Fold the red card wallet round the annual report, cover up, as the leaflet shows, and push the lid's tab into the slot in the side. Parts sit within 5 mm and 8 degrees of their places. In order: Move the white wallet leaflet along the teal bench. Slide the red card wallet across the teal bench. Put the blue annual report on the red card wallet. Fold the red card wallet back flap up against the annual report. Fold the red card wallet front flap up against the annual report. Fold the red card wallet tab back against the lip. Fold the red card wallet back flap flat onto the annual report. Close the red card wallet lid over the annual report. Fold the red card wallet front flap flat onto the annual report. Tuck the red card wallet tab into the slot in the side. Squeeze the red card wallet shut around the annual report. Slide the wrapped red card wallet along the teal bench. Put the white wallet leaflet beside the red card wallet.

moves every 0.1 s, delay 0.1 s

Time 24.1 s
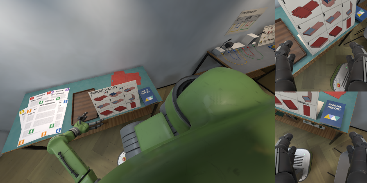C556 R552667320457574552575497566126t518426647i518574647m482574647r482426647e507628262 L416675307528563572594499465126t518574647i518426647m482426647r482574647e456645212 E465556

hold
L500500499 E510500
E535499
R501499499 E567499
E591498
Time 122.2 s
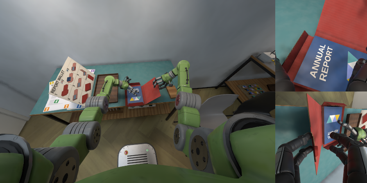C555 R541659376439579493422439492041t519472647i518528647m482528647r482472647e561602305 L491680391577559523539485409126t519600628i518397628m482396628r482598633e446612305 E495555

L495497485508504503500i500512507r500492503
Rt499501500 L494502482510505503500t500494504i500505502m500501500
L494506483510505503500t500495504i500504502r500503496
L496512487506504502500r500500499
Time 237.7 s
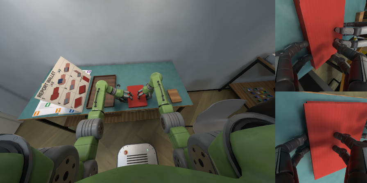C555 R511678360467594496406466489058t518463647i518537647m482536646r482463646e543619285 L481673353570571504571430497054t518533647i518463646m482470646r482533647e446614275 E495555

R503499499t500502500m500501501r500502500 L494499497497493499500i500510500
R505495500r500501500 L492497495498497499500m500498501
R505492501t500499500i500499500r500499500 L491496494498498499500i500501500m500497500
R504491501500500497500 L493497494i500495500
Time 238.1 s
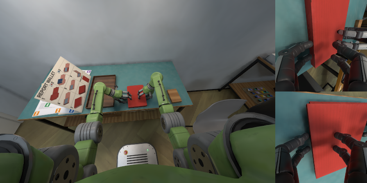C555 R513677360467594496406467489057t519465646i518538647m482537647r482464646e543618285 L478673351570571508570429507044t518533647i518474646m482469647r482533647e445614271 E495555

R503489500501500493500 Li500494501
R502490499501500493500
R501495499 Li500497500
hold
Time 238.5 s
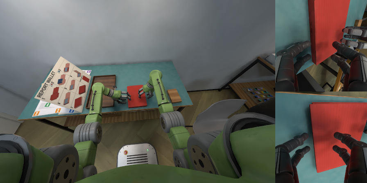C555 R514673360474597497404474489059t519463646i518537647m482537647r482463646e542616285 L477672351571570508570429508049t518533647i518468647m482467646r482533647e445614271 E495555

hold
R501493507504493502500t500494500i500505500m500506500r500494500 L501492485503499503500
R500486515508487504500t500489500i500511500m500511500r500488500 L502485472505499506500t500503500i500497500m500497500r500503500
R499482517510484505500t500484500i500516500m500516500r500484500 L505485470506498509500t500508500i500492500m500491500r500509500
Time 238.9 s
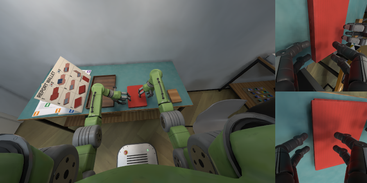C555 R514671362473596499406473481064t519460646i518539647m482540647r482460647e543616285 L477670346568572511572431507051t518533647i518467646m482467646r482533647e446614266 E495555

R498483516511484505500t500483500i500518500m500518500r500482500 L508489476506497512500t500514500i500486500m500486500r500514500
R493488516510485505500t500484501i500518500m500518500r500482500 L510493481506497514500t500514500i500486500m500486500r500514500
R487494515510485505500t500482500i500518499m500518499r500482499 L510496483506496514500
R481498514510485505500t500483499i500518498m500518498r500482498 L510497484506496515500
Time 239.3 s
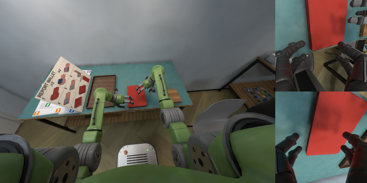C555 R511665371465593505415471456107t519439647i518561647m482561647r482439647e543616291 L480667338553582521584445504079t518548647i518453647m482453647r482547647e449612250 E495555

R477499512511485505500 L512497485506496515500
R475500511511485505500r500494499 L515499489506496515500
R475501511510485505500t500498500 L518503493507496515500
R475501512510484505500 L521505497507496515500
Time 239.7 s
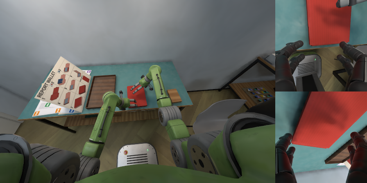C555 R501665376456589510430473433126t519424646i518576645m482576645r482424645e541617294 L485666333531590532594466506084t518550647i518451646m482451646r482549647e449613238 E495555

R475501512511484505500 L523507500508496515500
R476501512511485505500 L524508501508496514500
R476501511510486505500 L524508500507497514500
R480504508508488505500 L522507500507497514500
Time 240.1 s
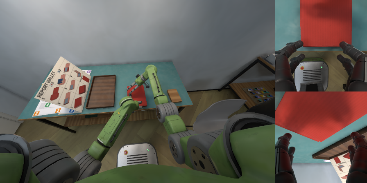C555 R490666382447584511451481415126t519423646i518576645m482576645r482424645e538617298 L495670333509590543599486509084t518550647i518451646m482450646r482550647e449614239 E495555

R484509505506491504500 L519509501507497513500
R490516501504495502500 L511511503
R496519498 L503512503501500502500
R499512497 L500508501
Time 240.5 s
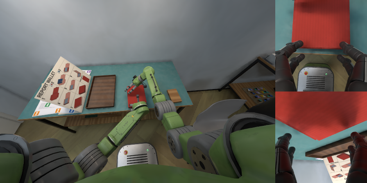C555 R484671384443581511462485409126t519423646i518576645m482576645r482424645e536618301 L500674335494587549599500512084t518550647i518451646m482450646r482550647e454616245 E495555

L500502500
hold
hold
R500500497 L500499501
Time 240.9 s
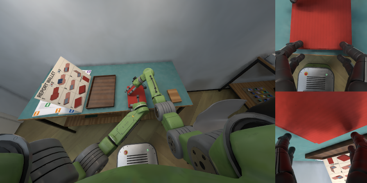C555 R484673384442581511461485409126t519423646i518576645m482576645r482424645e537619301 L501676335494587549599500512084t518550647i518451646m482450646r482550647e454617246 E495555

R501500494 L499499504
R501500493e501501497 L499500505e502507503
R501499493e501502496 L499500504e502507503
R501499493 L500499504e502503503
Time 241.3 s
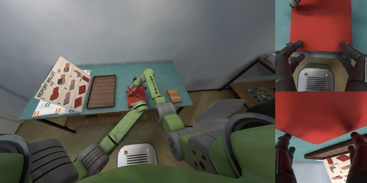C555 R484673382443581511461485409126t519423646i518576645m482576645r482424645e537619299 L500675337494587549599500512084t518550647i518451646m482450646r482550647e455618246 E495555

R500499494 L500499504e503501504
R500500494t500501500 L500499505e503501504
R501500493 L499499505
R501500493t500503500 Lr500501500
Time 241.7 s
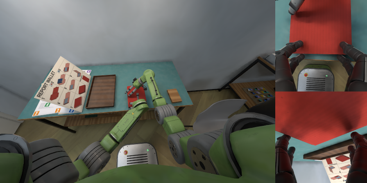C555 R485673380443581512461486409126t518422645i518576645m482576645r482424645e537621297 L500675339494587549599500512084t518550647i518451646m482450646r482549647e456618248 E495555

R501501494
R501501496t500504501
Lr500501500
Rt501505502 L500499499
L500499497m500499501
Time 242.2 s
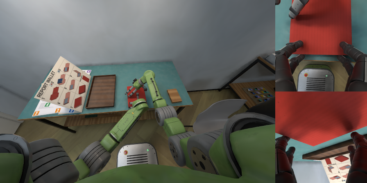C555 R485673378442581512462486409126t517422644i518576645m482576645r482424645e538622295 L500675339494587549599500512084t518550647i518451646m482450646r482550647e456618248 E495555

R500500501t502506502 L500499495r500501500
R499500504t502506502 L501500494
R499499506t502505502
R499499506t501503502
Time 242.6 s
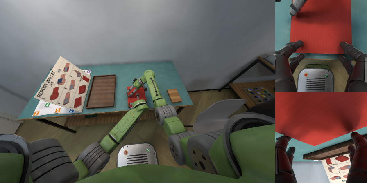C555 R485673379443581511462486409126t519425645i518576645m482576645r482424645e537621296 L500675338494587549599500512084t518550647i518451646m482449647r482550647e455618247 E495555

R499499504t500500501 Lm500501499
Rt499497499 L500499499
Rt499496499
hold
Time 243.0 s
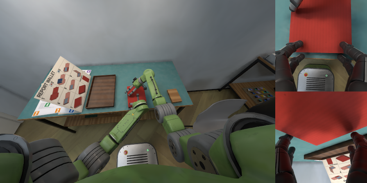C555 R484673381442581511461485409126t519426646i518576645m482576645r482424645e537620298 L500675338494587549599500512084t518550647i518451646m482450646r482550647e455618247 E495555

hold
R501499497 L499499500
R501499494 L499499502
R501500493 L500499503
R501500493 L500500502
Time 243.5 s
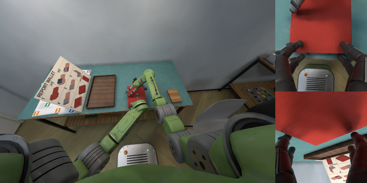C555 R485673380443581511461485409126t519424646i518576645m482576645r482424645e537621297 L500675338494587549599500512084t518550647i518451646m482450646r482550647e455618247 E495555

R501500493t500501500 L499500502
R501500493 L499500502
R501500492 L499500502r500499500
R501501492t501505501 L499500502501499500500m500499501
